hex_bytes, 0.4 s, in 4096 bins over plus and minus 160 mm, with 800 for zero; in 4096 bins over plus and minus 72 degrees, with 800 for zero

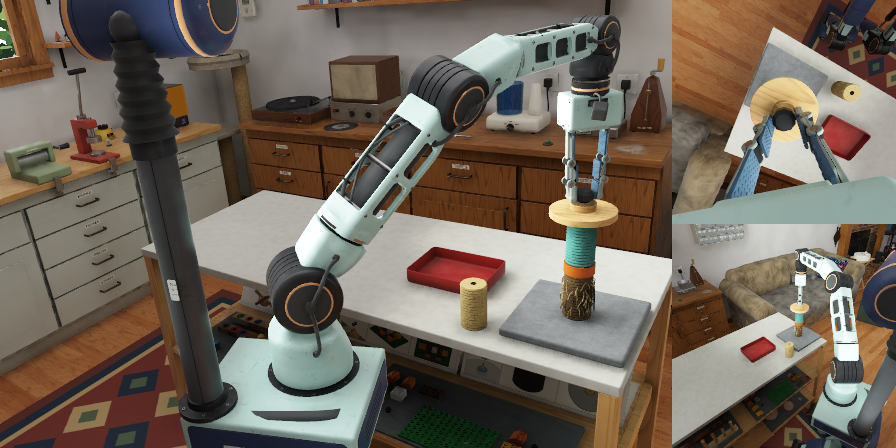R 434 426 1099, 0 100 -1, -99 0 -10, 36. Base. Camera 726, -4 38 92, 100 9 0

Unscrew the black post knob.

8008008007FD8092F3CDA800800800
